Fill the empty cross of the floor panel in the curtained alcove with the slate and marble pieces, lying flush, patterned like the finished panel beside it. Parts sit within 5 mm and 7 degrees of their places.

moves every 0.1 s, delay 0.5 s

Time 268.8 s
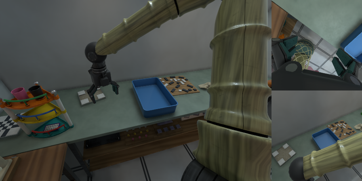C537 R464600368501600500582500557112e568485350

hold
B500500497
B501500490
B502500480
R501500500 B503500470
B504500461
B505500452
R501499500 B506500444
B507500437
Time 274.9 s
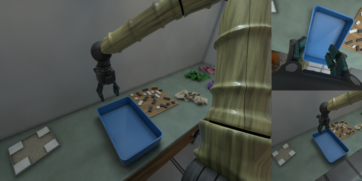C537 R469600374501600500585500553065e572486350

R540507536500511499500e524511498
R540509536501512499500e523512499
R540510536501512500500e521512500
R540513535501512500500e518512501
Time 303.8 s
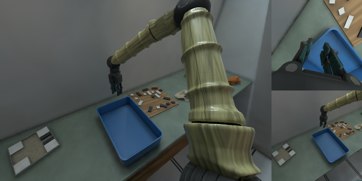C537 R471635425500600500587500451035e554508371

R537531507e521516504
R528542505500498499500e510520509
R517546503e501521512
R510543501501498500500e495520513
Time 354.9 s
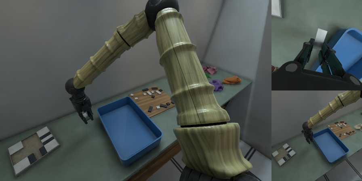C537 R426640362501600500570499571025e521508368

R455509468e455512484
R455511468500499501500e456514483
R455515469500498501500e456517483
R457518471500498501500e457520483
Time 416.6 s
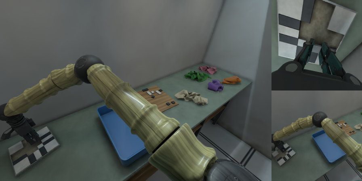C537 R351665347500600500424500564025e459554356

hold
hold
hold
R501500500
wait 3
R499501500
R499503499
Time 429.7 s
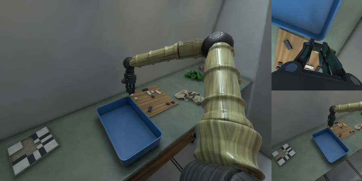C537 R488641430500600500439500579025e587537379

R452499468e460493504
R453499469500498501500e460494503
R454500469500498501500e460493501
R454499470500498501500e458495500
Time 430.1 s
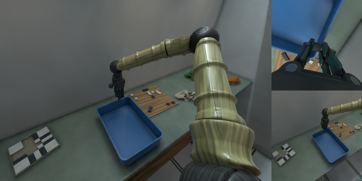C537 R468641417500600501436500577025e572533381

R453499470500498500500e458496499
R453499469500498500500e456497498
R453500469500498501500e456498497
R454500470500498501500e457499495
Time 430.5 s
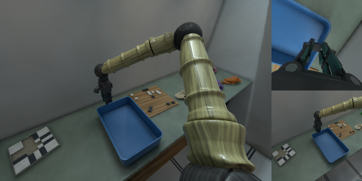C537 R448641404500600500434500575025e554529383

R454500469500498501500e456500493
R454501469500498500500e456501492
R453500469500498500500e456502491
R453501469500498501500e457504490
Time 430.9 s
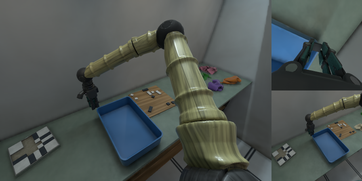C537 R428641391501600500432500573025e535528382

R454504469500498501500e456506488
R455505470500498501500e456506486
R454506470500498501500e456509485
R454508470500498500500e456512484
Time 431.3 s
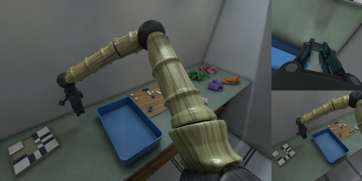C537 R408641377501600500429500571025e515528378

R455510470500498500500e456514483
R455514470500498501500e457516482
R457518472500498501500e459519481
R462523475500498501500e462522482
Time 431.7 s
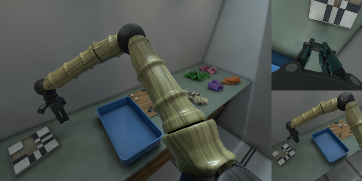C537 R388643364500600500427500569025e495531372

R468527479501498501500e466524484
R477529485
R486527491500499501500
R494521496
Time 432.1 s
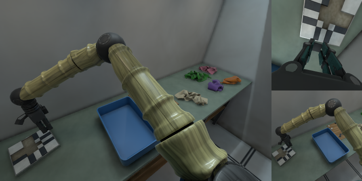C537 R368649351501600500425501566025e475539364

R498515499500499500500
R500509500
R500505499
R500502500
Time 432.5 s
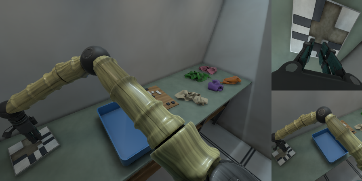C537 R357661344500600500424500565025e464549359

hold
hold
hold
hold
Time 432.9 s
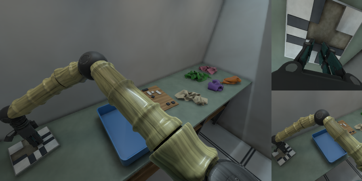C537 R357665344500600500423500564025e462551358

hold
R501500501
hold
R501499500
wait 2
R500502500
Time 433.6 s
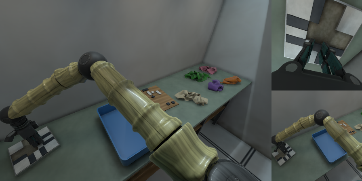C537 R357666344500600500423500564025e462552358

R500503500500501500500
R500504500
R500504500
R501503501
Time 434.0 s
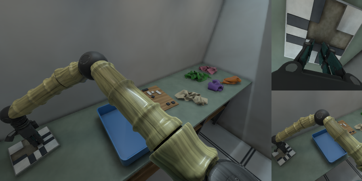C537 R357666344500600500423500564025e462551358

Re503503503
R501500501
R501501500
hold
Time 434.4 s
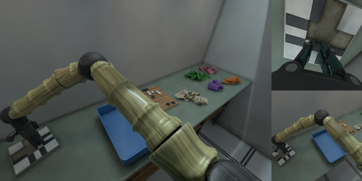C537 R357667344500600500424500565025e462552358

hold
hold
R500500500500500500510
R500499500
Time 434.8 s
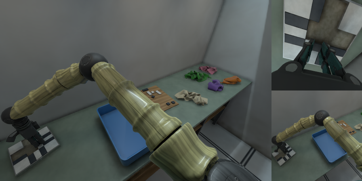C537 R357668344500600500424500565025e462553359

R500498500
R500497500
R500494500
R501489500500499500500
R504482501
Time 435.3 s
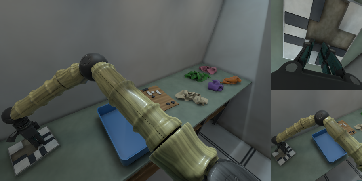C537 R357668344500600500424500565027e462553359

R510474504500499500500
R519468508500498500500e523477511
R531467512500498500500e533474516
R540471517500498500500e540473519
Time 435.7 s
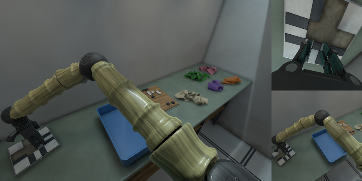C537 R357666344500600500424500565035e463551359

R545476519500497500500e544475519
R547482519500497499500e545480519
R549486519500498499500e546483518
R549489520499498499500e547485517
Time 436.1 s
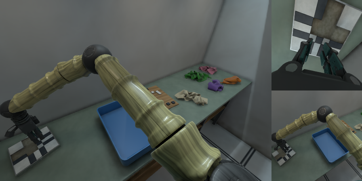C537 R362656346500600500422500563035e469544361

R551492521499497499500e548487515
R550493521500497499500e548490514
R550495521500498499500e548493513
R550496521500498499500e549494511
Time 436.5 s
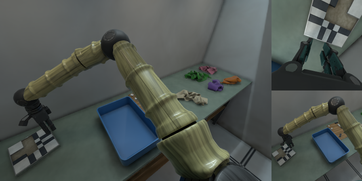C537 R380645354499600501420499560035e487533369

R551498520500497499500e550497510
R550498520500497499500e550498508
R550499520500498499500e550498506
R550499521500498499500e551501505
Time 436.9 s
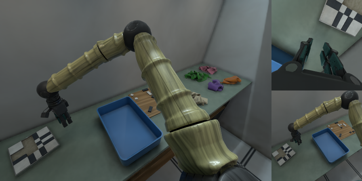C537 R402641363499600500418499557035e508528376

R551500521500497499500
R551500521500497500500
R550500520500498500500e552504499
R549500519500498499500e551508498
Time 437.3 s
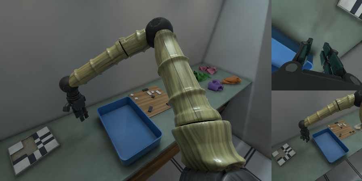C537 R424640371499600500416499554035e530526380

R549500521500497499500e551509496
R550500521500497499500e551509493
R550499521500498499500e551510491
R550500520500498499500e550512490
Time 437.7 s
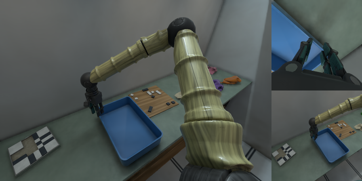C537 R448640382499600500413499550035e559527381

R550500520500497499500e550513488
R550500520500497499500e549516486
R550500520501498499500e548518484
R550499520501498499500e547519482
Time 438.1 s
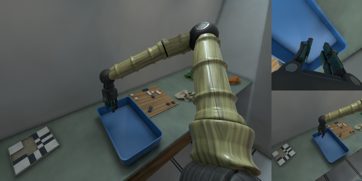C537 R470640391499600500412499547035e582531379

R550499521500498499500e545521481
R550499521500498499500e541523481
R550500521500497499500e540525480
R547507520501497499500e536527481
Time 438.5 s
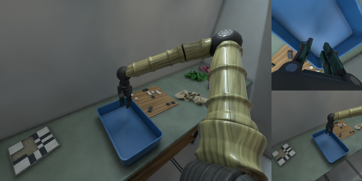C537 R492640399499600500410500543035e604539373

R544519518501498499500
R535530515500498499500
R523539510500498499500
R512541506501498499500
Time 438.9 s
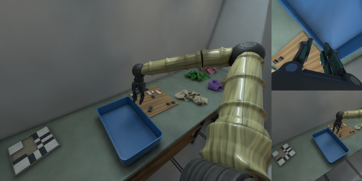C537 R514640408499600500408499540035e623549364

R506537502501498499500
R502526500e495505505
R500518500501499500500
R500512500
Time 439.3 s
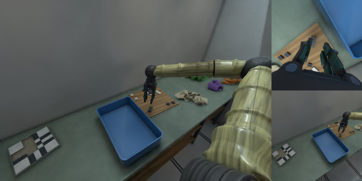C537 R530648415499600500407499537035e632558359

R500506500
R499502499500500500500
R499500499
hold
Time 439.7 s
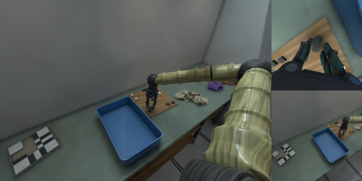C537 R534663416500600500406500534035e630561361

hold
R500502500
R499505499
R499506499
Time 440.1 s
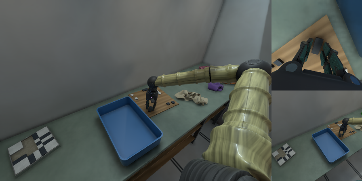C537 R534667417500600500406500534035e629561362

R499506500
R500504500
R500502499
hold
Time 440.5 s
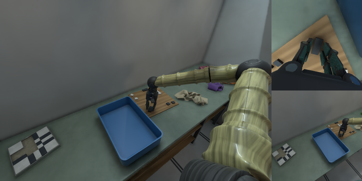C537 R534668417500600500406500534035e629561362

R499500499500500500485
hold
R500500500
hold
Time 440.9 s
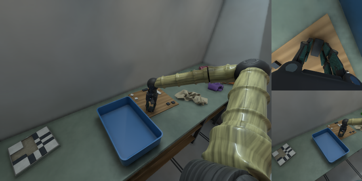C537 R534670417500600500406500534035e628561362

hold
R499500499500500500494
hold
hold
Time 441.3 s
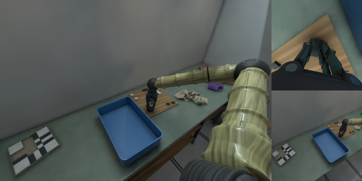C537 R534670417500600500406500534025e628561363

hold
R500494500
R500486500
R499475499500501500500
R497465498
R492456496500502500500e506497494
R486451494
R476456489499502499500
